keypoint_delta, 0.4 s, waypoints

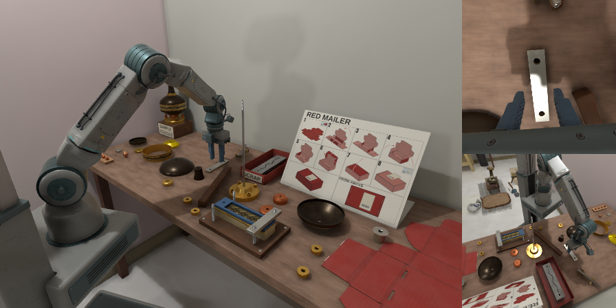R -72 484 1073, 0 100 0, 79 0 -61, 40. Base. Camera 528, -1 40 92, 100 3 0

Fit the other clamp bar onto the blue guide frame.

R501531499
